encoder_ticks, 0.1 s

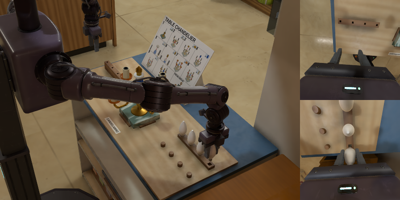R joints 92 45 -121 59 -64 15 16, 565 -419 891, 0 0 -100, 100 3 0, 33. L joints 130 69 -137 112 -76 9 -51, 420 362 1010, 0 0 -100, 1 -100 0, 52. Torso joints 792. Base. Camera -199 -1228 2022, 40 67 -62, 86 -50 1
3090,2565,674,2725,1319,2224,2228,33,3526,2833,484,3319,1180,2148,1462,52,792,0,0,2048

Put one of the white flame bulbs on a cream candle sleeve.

3183,2570,632,2792,1283,2244,2182,23,3528,2834,485,3318,1178,2150,1461,52,790,0,0,2048
